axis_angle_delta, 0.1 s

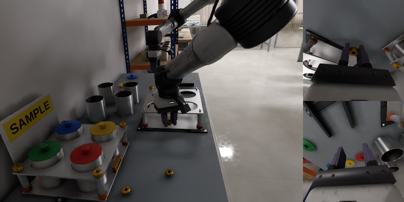R 417 -216 164, 0 0 -100, 32 95 0, 47. L 379 296 102, 0 0 -100, 97 26 0, 23. Base. Camera 421 908 471, 3 -91 -42, -100 0 -5

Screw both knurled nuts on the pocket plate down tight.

right position: 0.2 1.9 -0.3; rotation: 0.00 0.00 1.00 9.2; gripper: 3.6
left position: -1.8 -1.3 0.7; rotation: 0.01 0.05 1.00 4.5; gripper: 1.4
base: 0.0 0.0 0.0
